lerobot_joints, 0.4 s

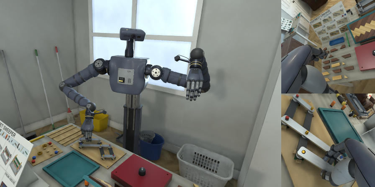R joints 33 55 -85 124 1 -59 72, 373 -158 44, 2 0 -100, 95 30 2, 18, tips 15 31 124, 24 63 125, 6 63 125, -10 42 56, -22 42 51. L joints 8 78 34 116 83 -99 19, 408 454 470, 0 0 -100, -100 0 0, 96, tips 15 12 123, 21 -106 124, 4 -106 125, -13 -107 122, -28 -104 102. Torso joints 784. Base. Camera 1260 415 718, -92 -24 -30, -27 96 6
{"right_j1.pos": 32.7, "right_j2.pos": 55.0, "right_j3.pos": -84.6, "right_j4.pos": 123.8, "right_j5.pos": 1.0, "right_j6.pos": -58.6, "right_j7.pos": 72.2, "right_grip.pos": 18, "right_thumb_x.pos": 14.6, "right_thumb_y.pos": 30.9, "right_thumb_z.pos": 124.3, "right_index_x.pos": 23.6, "right_index_y.pos": 63.3, "right_index_z.pos": 125.2, "right_middle_x.pos": 6.3, "right_middle_y.pos": 63.5, "right_middle_z.pos": 125.4, "right_ring_x.pos": -10.5, "right_ring_y.pos": 42.2, "right_ring_z.pos": 55.8, "right_little_x.pos": -22.0, "right_little_y.pos": 41.7, "right_little_z.pos": 50.9, "left_j1.pos": 8.1, "left_j2.pos": 78.2, "left_j3.pos": 34.3, "left_j4.pos": 115.8, "left_j5.pos": 82.8, "left_j6.pos": -98.9, "left_j7.pos": 19.1, "left_grip.pos": 100, "left_thumb_x.pos": 15.0, "left_thumb_y.pos": 12.0, "left_thumb_z.pos": 123.1, "left_index_x.pos": 21.1, "left_index_y.pos": -105.7, "left_index_z.pos": 124.2, "left_middle_x.pos": 4.0, "left_middle_y.pos": -106.2, "left_middle_z.pos": 125.3, "left_ring_x.pos": -12.6, "left_ring_y.pos": -106.9, "left_ring_z.pos": 121.5, "left_little_x.pos": -28.2, "left_little_y.pos": -104.4, "left_little_z.pos": 102.2, "t1.pos": 784.1, "forward.pos": 0.0, "left.pos": 0.0, "turn_left.pos": 0.0}

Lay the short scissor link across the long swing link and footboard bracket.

{"right_j1.pos": 32.3, "right_j2.pos": 54.7, "right_j3.pos": -84.6, "right_j4.pos": 122.8, "right_j5.pos": 0.4, "right_j6.pos": -57.8, "right_j7.pos": 72.4, "right_grip.pos": 3, "right_thumb_x.pos": 15.5, "right_thumb_y.pos": 42.2, "right_thumb_z.pos": 121.3, "right_index_x.pos": 23.2, "right_index_y.pos": 58.0, "right_index_z.pos": 124.0, "right_middle_x.pos": 5.5, "right_middle_y.pos": 57.7, "right_middle_z.pos": 123.4, "right_ring_x.pos": -10.7, "right_ring_y.pos": 42.4, "right_ring_z.pos": 55.6, "right_little_x.pos": -21.6, "right_little_y.pos": 41.7, "right_little_z.pos": 50.8, "left_j1.pos": 8.1, "left_j2.pos": 78.2, "left_j3.pos": 34.4, "left_j4.pos": 115.9, "left_j5.pos": 82.8, "left_j6.pos": -98.9, "left_j7.pos": 19.1, "left_grip.pos": 100, "left_thumb_x.pos": 15.0, "left_thumb_y.pos": 12.0, "left_thumb_z.pos": 123.1, "left_index_x.pos": 21.1, "left_index_y.pos": -105.6, "left_index_z.pos": 124.2, "left_middle_x.pos": 4.0, "left_middle_y.pos": -106.2, "left_middle_z.pos": 125.3, "left_ring_x.pos": -12.6, "left_ring_y.pos": -106.9, "left_ring_z.pos": 121.5, "left_little_x.pos": -28.2, "left_little_y.pos": -104.4, "left_little_z.pos": 102.2, "t1.pos": 784.1, "forward.pos": -0.1, "left.pos": 0.0, "turn_left.pos": 0.0}
